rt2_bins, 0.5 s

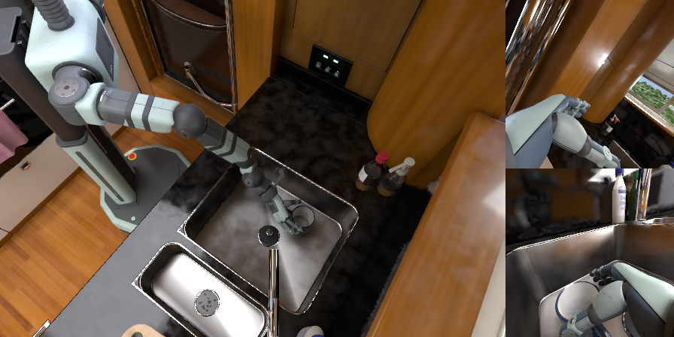R 643 -514 843, 81 -14 -57, -18 -98 -1, 81, tips 13 -10 104, 18 90 104, 3 90 106, -11 90 102. L 434 72 1282, 17 -98 -9, -98 -18 5, 81, tips 13 10 103, 18 -89 104, 3 -89 105, -11 -90 102. Camera 423 -833 1856, 9 45 -89, 98 -18 1

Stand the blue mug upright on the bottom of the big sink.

0 81 153 198 128 128 128 0 128 127 128 127 127 128 128 128 128 128 128 128 128 128 128 128 128 128 0 128 128 128 128 128 128 128 128 128 128 128 128
